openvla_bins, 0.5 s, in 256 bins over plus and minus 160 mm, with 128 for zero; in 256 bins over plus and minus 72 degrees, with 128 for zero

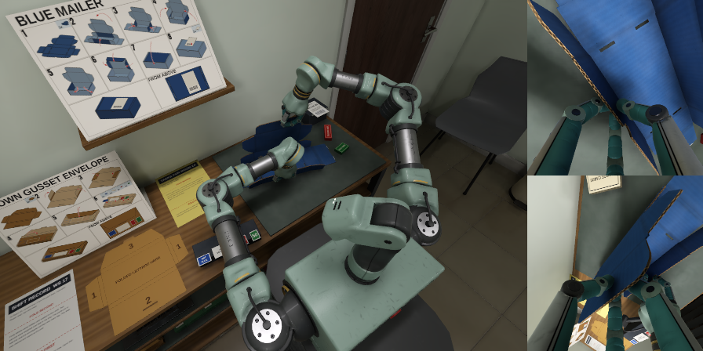R 85 -202 974, -26 48 83, 37 85 -38, 0, tips 0 -10 145, 5 3 145, -5 2 146. L 74 -1 1044, -4 32 95, -28 -91 30, 8, tips 0 11 147, 10 -7 148, -12 -7 147. Base. Camera 862, -6 -63 -77

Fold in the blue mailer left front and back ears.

128 128 128 128 128 128 76 128 128 128 128 128 128 128 128 128 129 129 126 127 128 127 26 128 110 116 107 141 109 150 140 110 128 128 128
